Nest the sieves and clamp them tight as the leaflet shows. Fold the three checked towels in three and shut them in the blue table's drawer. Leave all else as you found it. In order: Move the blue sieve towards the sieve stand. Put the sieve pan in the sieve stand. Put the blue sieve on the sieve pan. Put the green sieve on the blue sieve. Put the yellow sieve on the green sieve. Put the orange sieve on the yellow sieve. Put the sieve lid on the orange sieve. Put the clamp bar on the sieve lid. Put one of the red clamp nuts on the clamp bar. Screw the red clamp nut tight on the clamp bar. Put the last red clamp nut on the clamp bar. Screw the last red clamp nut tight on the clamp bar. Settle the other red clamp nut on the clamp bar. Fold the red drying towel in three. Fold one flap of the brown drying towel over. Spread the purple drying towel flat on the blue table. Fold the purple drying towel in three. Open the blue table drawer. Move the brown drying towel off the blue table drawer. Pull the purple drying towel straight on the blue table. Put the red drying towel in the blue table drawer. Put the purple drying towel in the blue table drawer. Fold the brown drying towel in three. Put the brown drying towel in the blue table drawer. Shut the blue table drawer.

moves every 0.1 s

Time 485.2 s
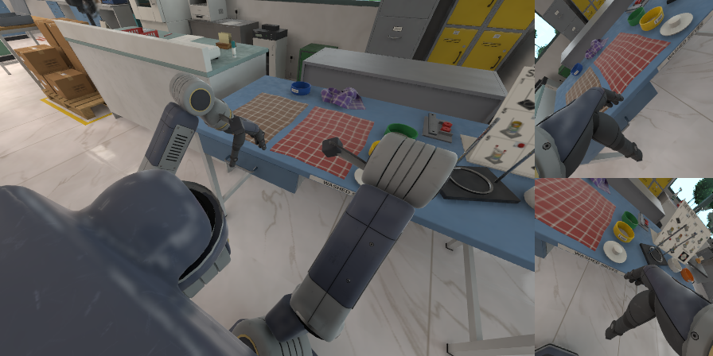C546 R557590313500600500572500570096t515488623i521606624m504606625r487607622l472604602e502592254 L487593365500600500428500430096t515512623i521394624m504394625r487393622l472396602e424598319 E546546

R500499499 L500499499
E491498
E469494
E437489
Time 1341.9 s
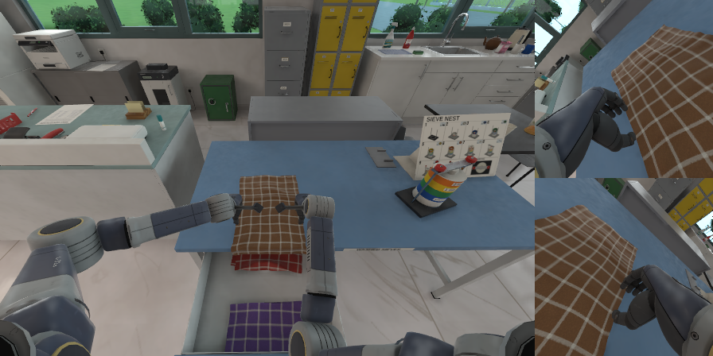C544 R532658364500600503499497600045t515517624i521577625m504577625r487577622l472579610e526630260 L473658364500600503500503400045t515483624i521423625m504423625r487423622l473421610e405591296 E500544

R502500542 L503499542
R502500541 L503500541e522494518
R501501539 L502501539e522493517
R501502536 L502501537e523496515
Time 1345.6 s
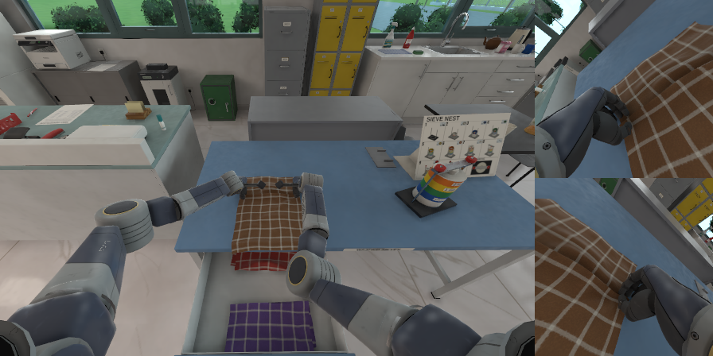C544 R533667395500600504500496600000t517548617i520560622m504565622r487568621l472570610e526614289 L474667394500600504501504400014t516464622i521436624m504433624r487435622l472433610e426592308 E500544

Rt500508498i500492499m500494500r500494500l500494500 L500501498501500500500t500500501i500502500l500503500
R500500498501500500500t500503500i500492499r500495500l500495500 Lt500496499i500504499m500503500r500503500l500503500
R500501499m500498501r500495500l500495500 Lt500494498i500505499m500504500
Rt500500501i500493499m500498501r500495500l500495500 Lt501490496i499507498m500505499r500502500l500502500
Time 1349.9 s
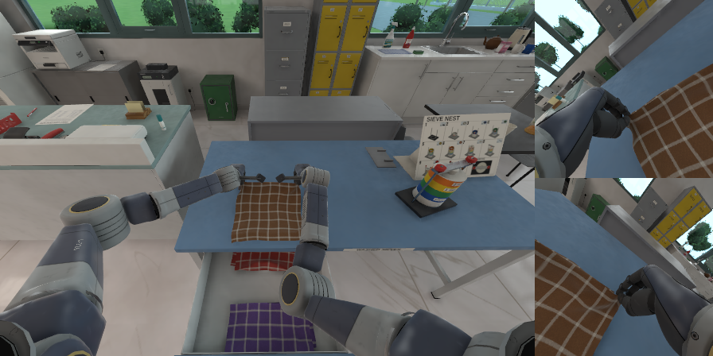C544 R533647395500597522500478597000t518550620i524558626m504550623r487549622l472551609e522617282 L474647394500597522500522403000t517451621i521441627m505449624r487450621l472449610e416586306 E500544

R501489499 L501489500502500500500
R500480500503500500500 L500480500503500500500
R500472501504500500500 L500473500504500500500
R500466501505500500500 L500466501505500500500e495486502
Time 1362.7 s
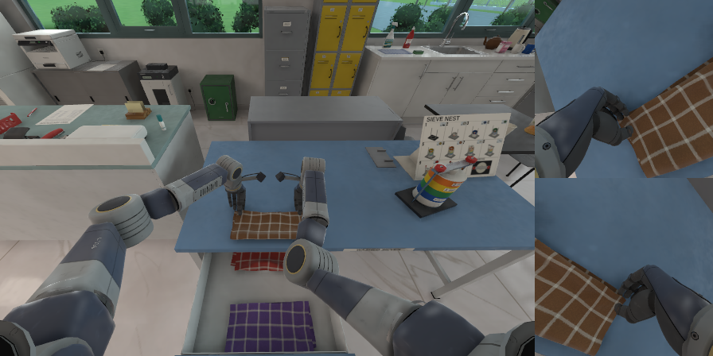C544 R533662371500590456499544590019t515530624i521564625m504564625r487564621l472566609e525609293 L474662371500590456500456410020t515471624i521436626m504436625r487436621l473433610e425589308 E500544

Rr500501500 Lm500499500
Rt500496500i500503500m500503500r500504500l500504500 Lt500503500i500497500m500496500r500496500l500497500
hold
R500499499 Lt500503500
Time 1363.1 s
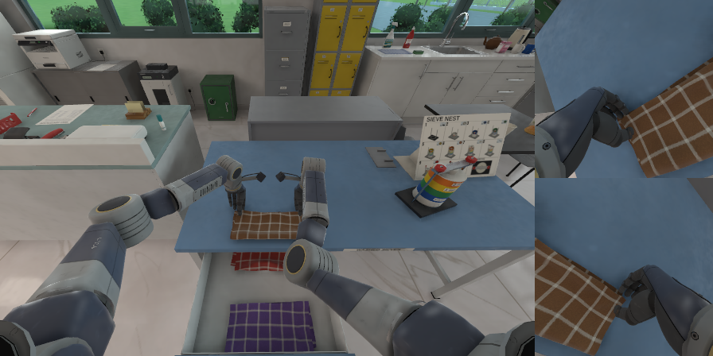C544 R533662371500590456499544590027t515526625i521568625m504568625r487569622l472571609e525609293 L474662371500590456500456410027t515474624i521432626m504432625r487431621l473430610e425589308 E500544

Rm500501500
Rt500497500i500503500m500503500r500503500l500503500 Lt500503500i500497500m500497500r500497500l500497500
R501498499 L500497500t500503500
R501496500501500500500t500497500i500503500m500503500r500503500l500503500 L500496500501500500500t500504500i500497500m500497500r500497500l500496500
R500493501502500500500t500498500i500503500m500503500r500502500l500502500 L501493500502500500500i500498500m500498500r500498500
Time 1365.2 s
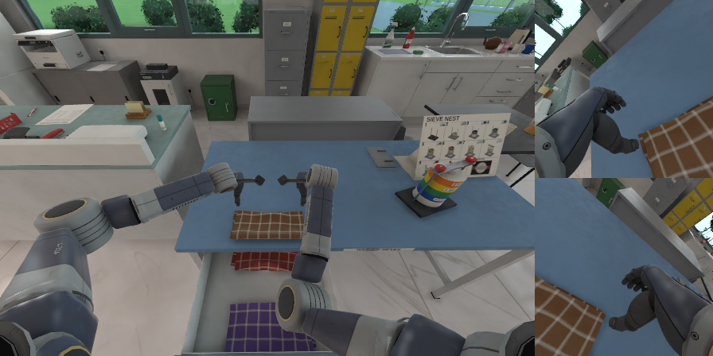C544 R534643376500600503500497600070t515504625i521589625m504589626r487589622l473590609e520620277 L474643376500600504501504400070t515496624i521411626m504411625r487411622l473410609e409584302 E500544

R500500499
Ll499497499 B499500500
B491500500
B477499500
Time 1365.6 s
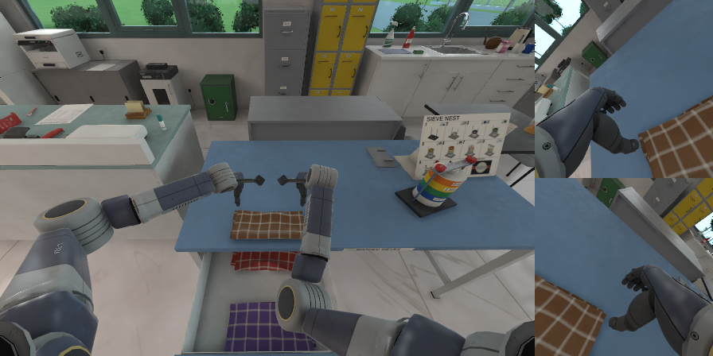C544 R534644375500600503500497600070t515504625i521589625m504589626r487589622l473591609e520619276 L474644375500600503500503400070t515496624i521411626m504411625r487411622l473411609e409584301 E500544

B463498501
B452497501
B445497501
B446498500
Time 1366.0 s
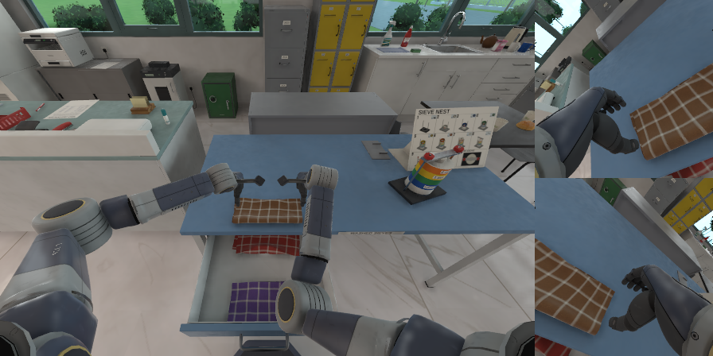C544 R534643375500600503499497600070t515504625i521589625m504589626r487589622l473591609e520620276 L474643375500600504500504400070t515496624i521411626m504411625r487411622l473411609e409584302 E500544

B453498500
B464498501
B479499501
hold
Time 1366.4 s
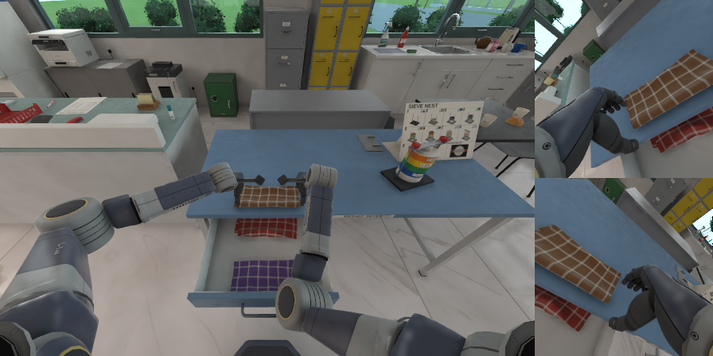C544 R534643377500600504500496600070t515504625i521589625m504589626r487589622l473591609e520619279 L474643377500600504500504400070t515496624i521411626m504411625r487411622l473411609e409584304 E500544

hold
hold
hold
hold
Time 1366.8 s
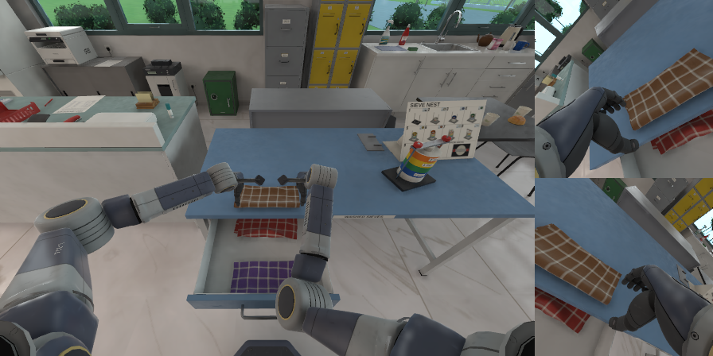C544 R534644376500600503500497600070t515504625i521589625m504589626r487589622l473591609e520619276 L474644375500600503500503400070t515496624i521411626m504411625r487411622l473411609e409584301 E500544

hold
hold
hold
R501500501
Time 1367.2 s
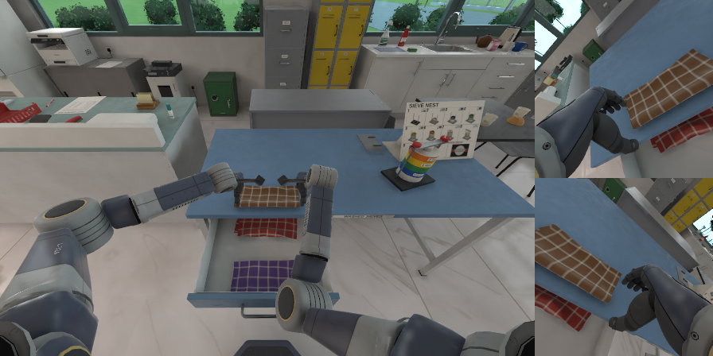C544 R534643376500600503499497600070t515504625i521589625m504589626r487589622l473591609e520620278 L474643376500600504500504400070t515496624i521411626m504411625r487411622l473411609e409584303 E500544

hold
R500499498i500501500m500501500r500501500l500501500 Li500499500m500499500r500499500l499497499
R500500497502500500500 L500499498502500500500
R500501498503500500500t500497500i500503500m500503500r500503500l500503499 L500501498503500500500t500503500i500497500m500497500r500497500l500496498
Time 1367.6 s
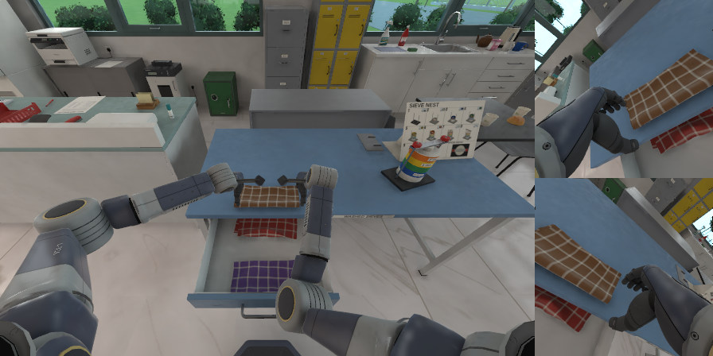C544 R534644376500600504500496600071t515504625i521590625m504589626r487590622l472591608e520620276 L474643376500600505500505400071t515496624i521410626m504410625r487410622l473410609e409584302 E500544

R499502499505500500500 L500503498505500500500
R498503498508500500500t500495500i500504500m500505500r500504500l500504498 L499503499508500500500t500505500i500496500m500496500r500496500l500494498
R498504497510500500500t500497500 L499504498509500500500t500503500m500497500l499494498
R499504497510500500500t500495500i500505500m500505500r500505500l500504498 L500504497510500500500t500505500i500495500m500495500r500495500l499493497
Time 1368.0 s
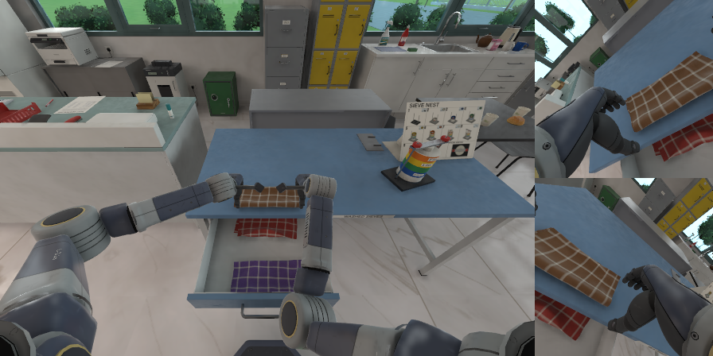C544 R533645376500599515499485599080t515499625i521594625m504594626r487594622l473593608e522624270 L473645376500599515500515401080t515501624i521406626m504406625r487406622l473406607e407588299 E500544

R498504498510500500500t500497500 L500504497510500500500t500503500
R498505498510500500500t500495500i500505500m500505500r500505500l499506497 L500505498510500500500t500505500i500495500m500495500r500495500l499495498
R498505498510500501500t500497500l499506497 L499505499511500500500t500503500e498512492
R498505498511500501500t500496500i500504500m501505500r500505500l499506497 L499505498511500500500t500504500i500496500m500495500r500495500l499494497
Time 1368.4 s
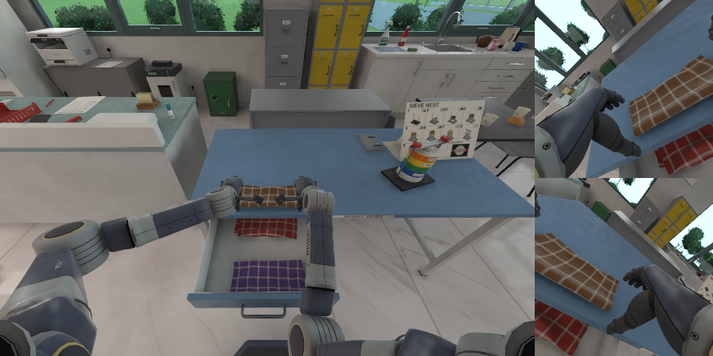C544 R532647376500596530499470596091t515494625i521600625m503600626r487600622l473596607e526629262 L473647376500595530500530405091t515506624i521400626m504401625r487400622l472401605e406594295 E500544

R498505498511501500500l499506497 L500505497510500500500
R498506497510501500500t500496499i500503499m500504500r500504500l499506497 L500506498510500500500t500504499i500497499m500495500r501496500l500496498
R498509497510500500500l499506497 L499509499510500500500
R499514499510500500500t500497499i500503499m500503499r501503500 L499514499510500501500t500503499i500496499m500497500r500497500l500498499
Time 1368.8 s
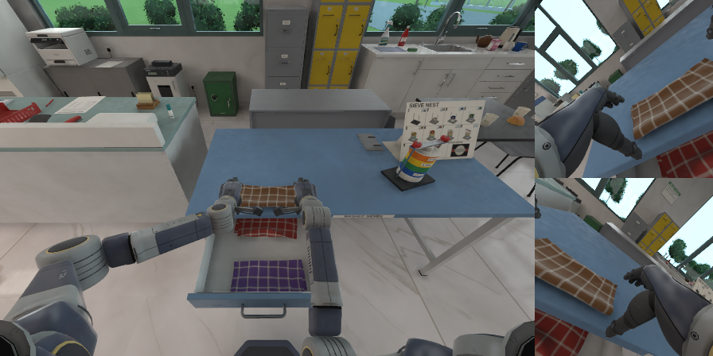C544 R531649376500590543500457590096t515490624i521603625m504604626r487604622l472600605e532633254 L473649376500591543500543409096t515510624i521398626m504396626r488396622l472397603e405601290 E500544

R499521500510500500500l500503498 L500519499510500500500i500496499
R499525500509500500500m500501500r500501500 L500524500509500500500e509519489
R500526500507500500500 L500526500507500500500e510515492
R500524500505500500500 L501525500505500500500
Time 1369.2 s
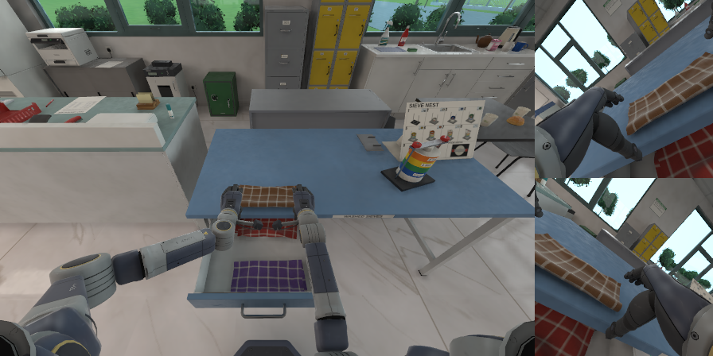C544 R530660377500583556500444583096t515488623i521606624m504606625r487607622l473601604e536635249 L472660377500583555500555417096t515512623i521396625m504394626r487393622l472396602e409609285 E500544

R500521499 L501521500
R500517499 L500517499
R500514499 L500513499
R501510499 L500510499
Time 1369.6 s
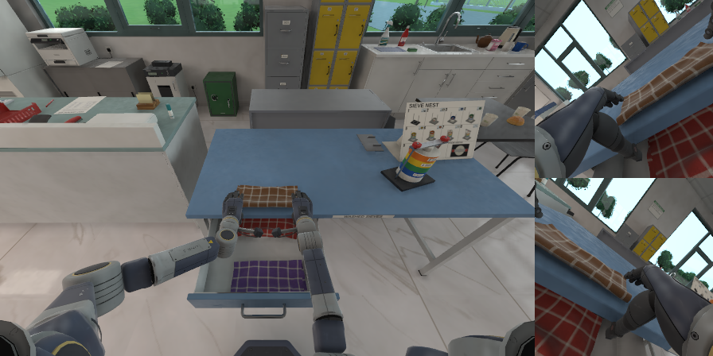C544 R530668377500582557500443582096t515488623i521606624m504606625r487607622l473601604e535635249 L472668377500582557500557418096t515512623i521396625m504394626r487393622l472396602e412614283 E500544

R500506500 L500506500
R501504500 L500503500
R500501499 L501501499
hold
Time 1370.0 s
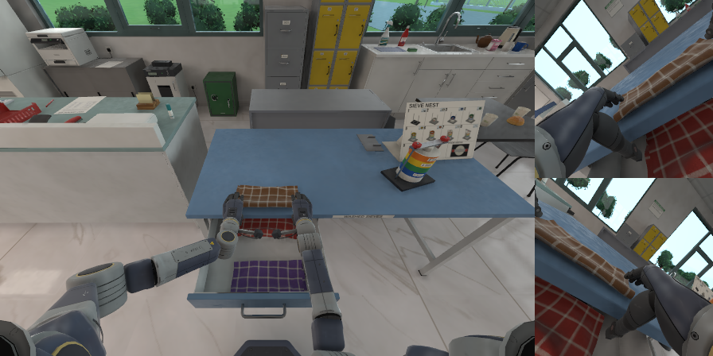C544 R530670377500582557500443582096t515488623i521606624m504606625r487607622l473601604e534634249 L472670377500582557500557418096t515512623i521396625m504394626r487393622l472396602e413614283 E500544

hold
hold
hold
R500503499 L500503499
R500507499 L500507499
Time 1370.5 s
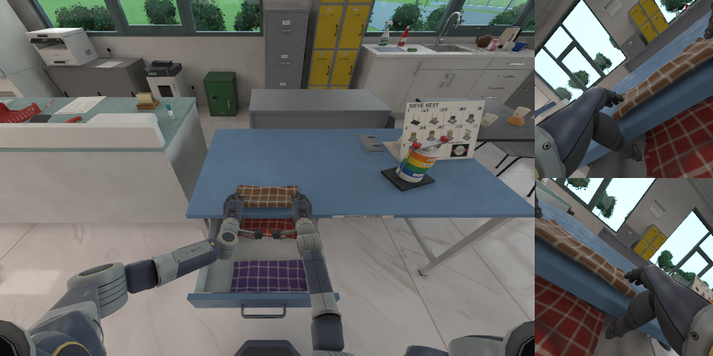C544 R530671377500582557500443582096t515488623i521606624m504606625r487607622l473602604e534634249 L472671377500582557500557418096t515512623i521396625m504394626r487393622l472396602e413615283 E500544

R501508499 L500508499
R501508499 L500507499
R500507499 L501506499
R500506499 L501505499e503500504
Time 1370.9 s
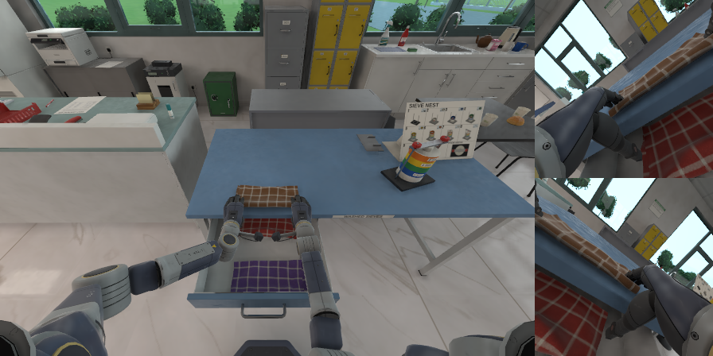C544 R530675377500582557500443582096t515488623i521606624m504606625r487607622l473602604e533634250 L473675377500582557500557418096t515512623i521396625m504394626r487393622l472396602e415616283 E500544

R501503499 L500504499
R501503499501500500500t500502501i500497501m500497500r500497500l499501500 L500503500501500500500t500498501i500501500m501503500r500503500l500501501
R500502500502500500500m500496500 L500502501502500500500
R500502501503500500500t500505501i500497501m500494500r500497500l500499501 L500501501503500500500t500495501i500504501m500505500r500503500l500502501
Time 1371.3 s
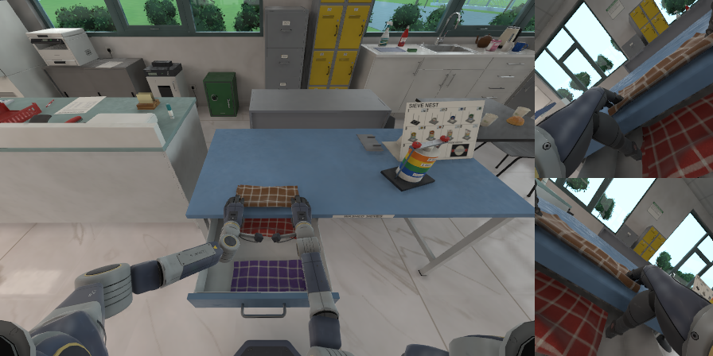C544 R530675378500580559500441580096t515490624i521604625m504606625r487604622l472602603e533634251 L472675378500581559500559419096t515510624i521398625m504395625r487396622l472397603e415616284 E500544

R500501500503500500500t500501500i500497501m500499500r500496500l500497502 L501502500503500500500i500501500m500502500r500505500l500504502
R500501498504500500500t500509502i500492502m500495501r500493500l500495503 L500502498504500500500t501487503i499506501m500504500r500506500l500504502
R500501496504500500500t500503500i500496500r500498500l500498501 L500501496504500501500t501496500i500502499m500506500r500503500l500500501
R500500495504500500500t500505500i500495500m500494500r500496500l500497501 L500501495504500501500t500499501i500499500m500502501r500501500l500501501
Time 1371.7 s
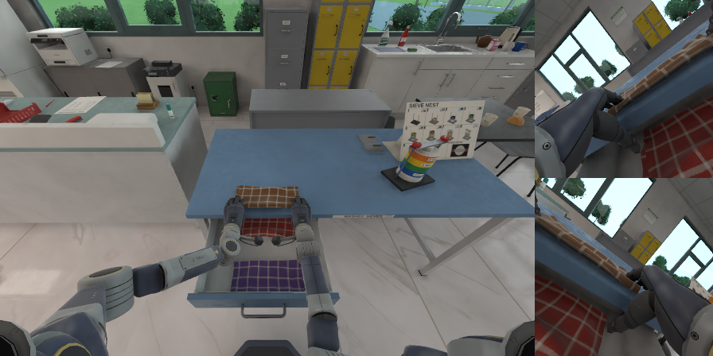C544 R530675377500577564500436577090t515496625i521601625m504602625r487599622l472597606e531633250 L472675377500577564500564423088t515502625i521400626m504400625r487401622l472400605e416617283 E500544

R501500494504500500500i500495500m500495500 L500501494504500500500t500488502i500506502m500504501r500501500l500502501
R501500494504500500500t500504500i500494500m500495500r500496500l500498501 L500500495504500500500t500501499i500504500m500505500r500505500l500504502
R500500495504500500500i500494500m500494500r500497500 L500499495504500500500t500504498i500503499m500504499
R500500495504500500500t500505500i500494500m500495500r500496500l500499501 L501500495504500500500t500504498i500505499m500504500r500505500l500503501
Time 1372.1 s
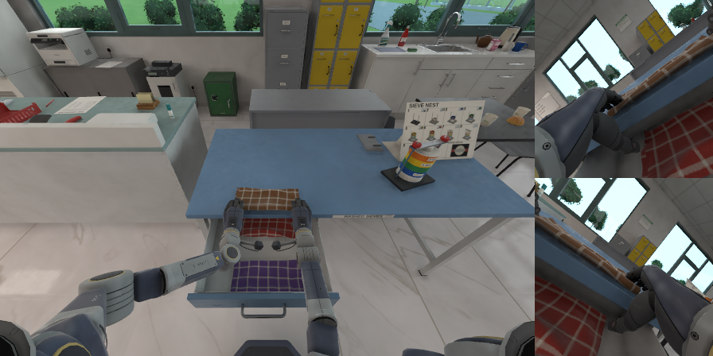C544 R530675376500572569500431572081t515500624i521595625m504597625r487594622l473594607e531633248 L472675375500572569500569428084t515502625i521404625m504403625r487406622l472404607e417618281 E500544

R500500495504500500500i500494500m500495500r500496500 L501499495504500500500t500499499m500505500r500504500l500504502
R500500495504500500500t500504500i500493501m500495501r500496500l500496501 L501499495504500500500t500497500i500505500m500505500r500505500l500502501
R500499495504500500500t500504500m500495501r500496500 L500499495504500500500t500496500i500505500m500505500r500504500l500505502
R500499495504500500500t500504500i500493500m500495500r500496500l500496501 L500499496504500500500t500496500i500505500m500505500r500505500l500506502
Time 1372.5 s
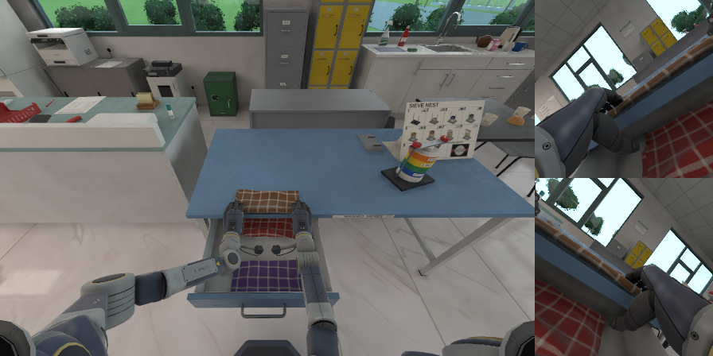C544 R530675374500568574500426568070t515506624i521590626m504592626r488589622l473589609e531633246 L472675374500568573500573432074t515498625i521409625m504408625r488412622l472409609e417619280 E500544

R501499496t500504500i500495500m500495500r500496500 L500498497t500496500i500506500m500505500r500504500l500504501
R500498497t500504500i500495500m500495500r500495500l500495500 L501497497t500496500i500506500m500505500r500505500l500504500
R500498497t500504500i500494500m500495500r500495500 L500497497t500496500i500506500m500505500r500504500l500504500
R501497497t500504500m500495500r500495500l500496500 L500497497t500492500i500506500m500505500r500505500l500505500
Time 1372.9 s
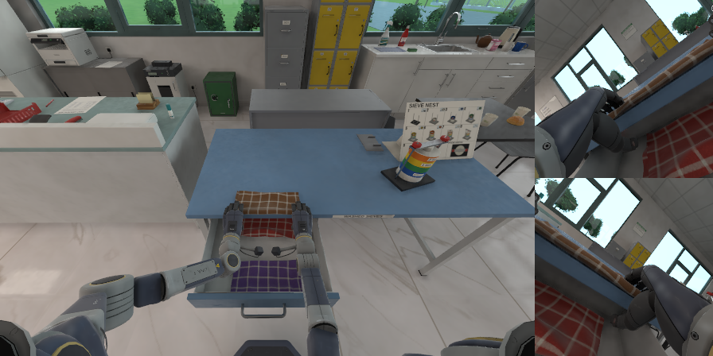C544 R530674373500567575500425567061t515510624i521585625m504587626r488583622l473584609e531634245 L472674373500567574500574433063t515493625i521415625m504413625r488417622l472415609e417620279 E500544

R500497497t500504500i500495500m500495500r500496500 L500497497t500496500i500506500m500505500l500504500
R500497497t500504500i500495500m500495500r500495500l500495500 L500497497t500496500i500505500m500505500r500505500l500504500
R500497497t500504500i500495500m500495500l500496500 Lt500496500i500505500m500505500l500503500
R501497497t500504500i500495500m500495500r500495500l500495500 L500498498i500505500m500505500r500505500l500504500
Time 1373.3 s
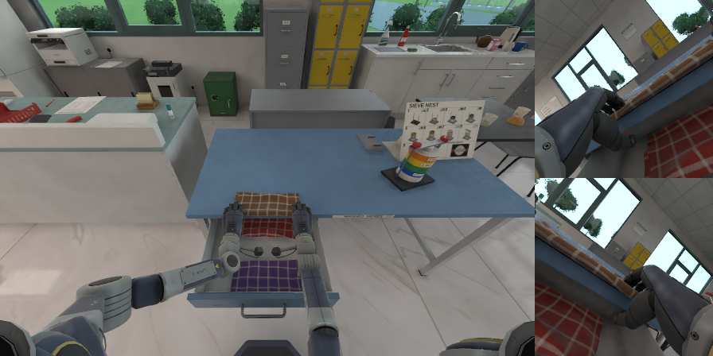C544 R530673372500567574500426567051t515515624i521580625m504582626r488578622l473579609e531634244 L472673372500567574500574433052t515487625i521420625m504419625r488423622l472420609e416620279 E500544

R501497497t500504500i500495500m500495500r500496500 L501497497t500496500i500505500m500505500r500504500l500504500
R500498497t500504500i500495500m500495500r500495500l500495500 L501497497t500496500i500505500m500505500r500505500l500504500
R500498497t500504500i500495500m500494500r500496500 L500497497t500496500i500505500m500505500l500504500
R500497497t500504500i500495500m500494500 L500497497t500495500i500505500m500505500
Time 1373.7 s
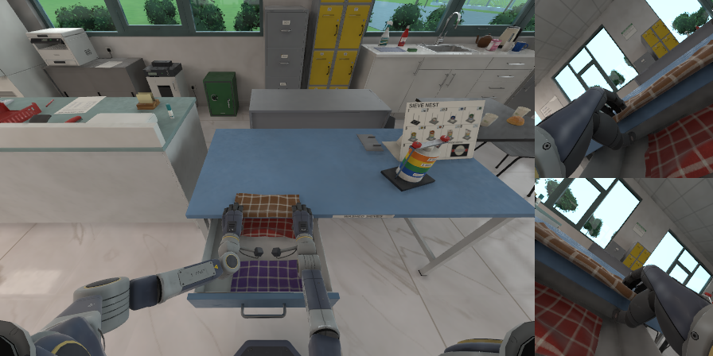C544 R530672371500567575500425567041t515520624i521575625m504576626r488572622l473573609e531634243 L472672371500567574500574433042t515482625i521426625m504424625r488428622l473426609e415619278 E500544

Rt500504500i500495500m500494500 Lt500495500i500504500m500505500r500501500
Rt500507499i500496499m500497499r500497500l500497500 Lt500494499i500503500m500502500r500503500l500503500
Rt501516496i499491498m500494498r500496500l500496500 Lt501484496i500509498m500505498r500505500l500505500
Rt500503499i500497499m500497499r500496500l500496500 Lt500496499i500503499m500502499r500504500l500504500
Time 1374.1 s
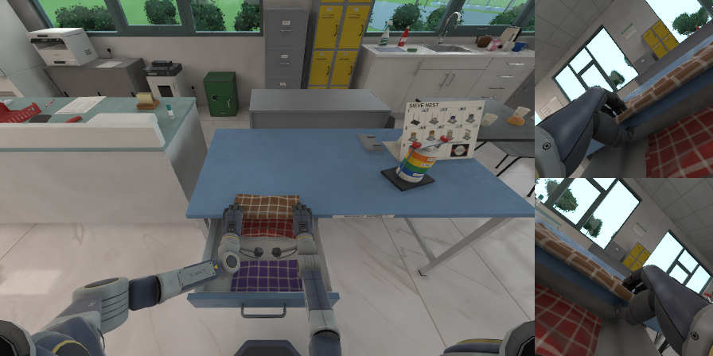C544 R530671371500567575500425567024t516532622i521570625m504572625r488568622l473570609e531634242 L472671371500567574500574433026t516470623i521430625m504428625r488432622l473430609e415619278 E500544

Rt500494501i500500501r500502500l500503500 Lt500493499i500506499m500504500r500503500l500503500
Rl500504500 Lt499508502i500499501m500501501r500496500l500496500
Rm499498500r500503500 Lr500495500
hold
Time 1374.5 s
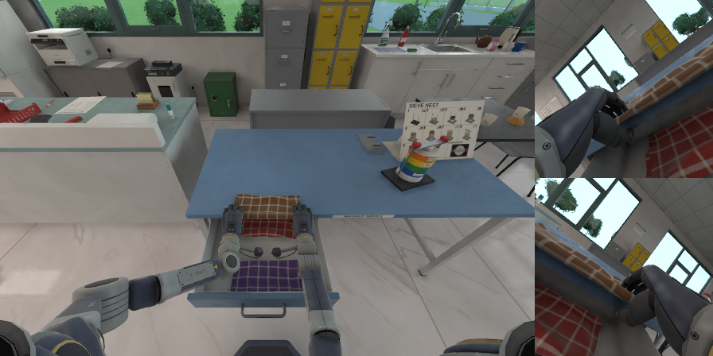C544 R530671371500567575500425567034t515523624i521571626m504572625r488571622l473573609e531634242 L472671371500567574500574433032t515476624i521429626m504428626r488429622l473427609e415619278 E500544

Rm500497500 Lr500499500
Rt500503500i500496500m500496500r500497500l500497500 Lt500498500i500503500m500504500r500503500l500502500
R500500498t500505499i500496499m500498499r500494500l500494500 L500500499t501495499i500504499m500502499r500507500l500506500
R500499498t500502500i500496499m500497499r500497500l500498500 L500499498t500497500i500504500m500503500r500503500l500502500
R500499497t500503501i500495500m500495500r500498500l500498500 L500498497t500496499i500505499m500502499r500505500l500505500
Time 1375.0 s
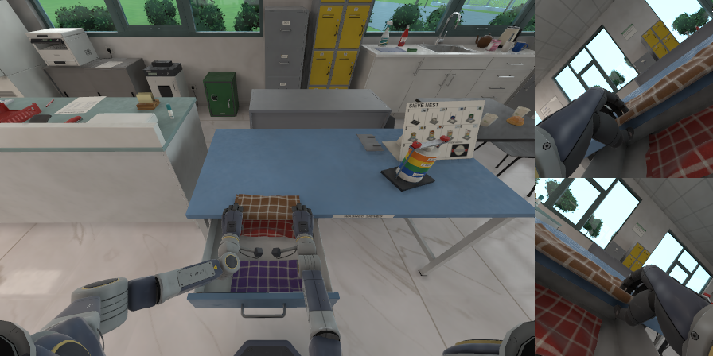C544 R530671371500567575500425567029t515526624i521569625m504570625r488567622l472569609e531634242 L472671371500567574500574433028t515473624i521431626m504429626r488433622l473431609e415619277 E500544

R501498497t500502501i500495500r500496500l500496500 L501498497t501486497i499510498m500505499
R501498497t500504500i500494500m500495500 L501498497t500497501i500506500m500505500l500504500
R500498497t500505500i500493500m500494500r500495500l500495500 L501497497t500500501i500505500m500504500r500504500l500504500
R500498497t500505500i500494500m500494500l500496500 L500498497t499501501i500505500m500504500
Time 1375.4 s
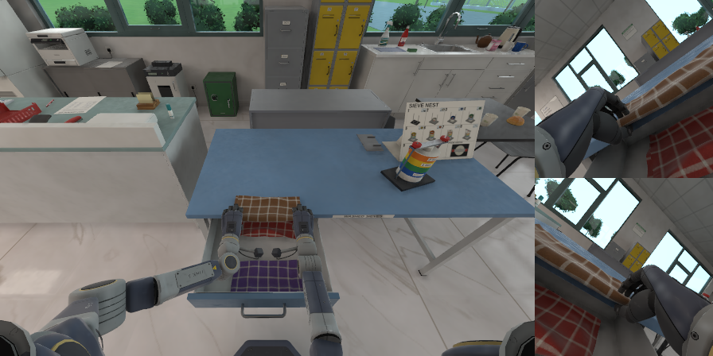C544 R530670370500567575500425567021t515530625i521565626m504566626r488563622l472565609e532634241 L472670370500567574500574433018t515468624i521436626m504434625r488437622l473435609e414619277 E500544

R500498497t500505500i500492499m500494499r500495500l500495500 L500498497t500497500i500507499m500505500r500505500l500505500
R500498497t500505500m500493499 L500497497m500505500
R500498496t500505498i499494498m500497499r500494499l500495500 L501497497t500497501i500507500m500505500r500506500l500506500
R501498496t502520492i499487495m501493497r500495499l500495500 L501498497t500497500m500505500r500506500l500506500
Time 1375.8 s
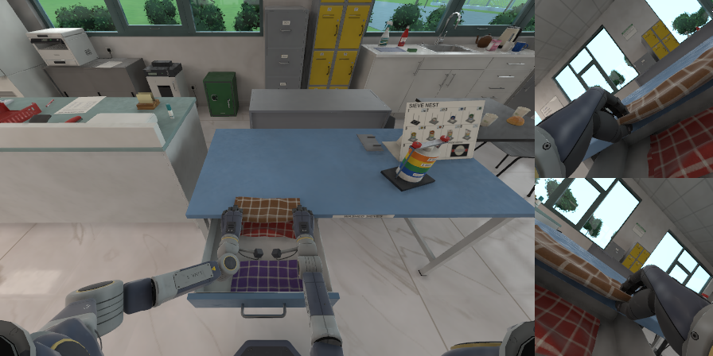C544 R530669369500567575500425567007t516537624i521558625m504561625r488556622l472558609e532634239 L472669369500567574500574433009t515465625i521442626m504440626r488444622l472442610e413619276 E500544

R501498497t504531485i499480492m501490496r500496500 L500498497t500496500i500507500m500505500r500506500l500506500
R501498497t504532483i499478491m501490496 L500498497t500495500i500509499m500506500r500506499l500506500
R500499496 L500498497t500495500i500510498m500507499r500506499l500506500
Rm500492496r500499500l500499500 L501499497t500493499i499506498m500507499
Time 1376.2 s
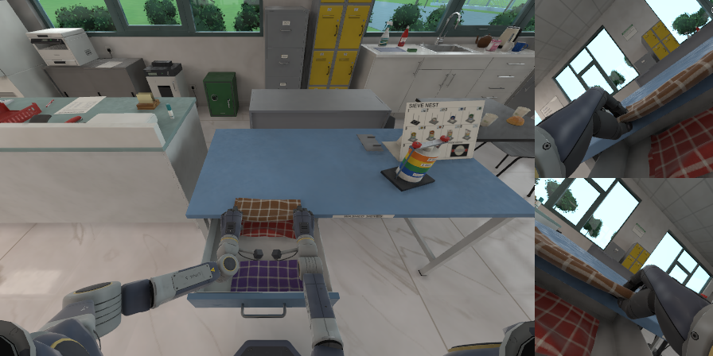C544 R530668368500566575500425566000t515543622i517559626m505557624r488553622l472555609e532634238 L472668368500567574500574433003t515463625i522446627m504444627r487451622l472450610e412619276 E500544

Rt505529483i502476490m500491496r500499500l500498500 Lt500491499m500508499r500503500
R501501499r500499500 L500501499t500495498i499505498m500504498
Rr500499500 Lt502479493i499514495m501507496
Rt505530483 Lt504465484i498521491m501512494
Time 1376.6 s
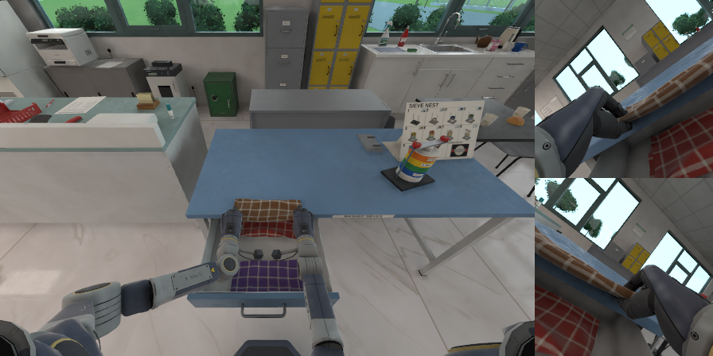C544 R530668368500566575500425566000t515543622i517559626m504557624r488552622l472554609e532634238 L472668368500567574500574433001t515462626i522448626m504445627r487453622l472451610e412619275 E500544

L500502500500500500500t505457476i497525487m501514492
Rm500491496r500499500
Li497527487m502514493
Lt505459477
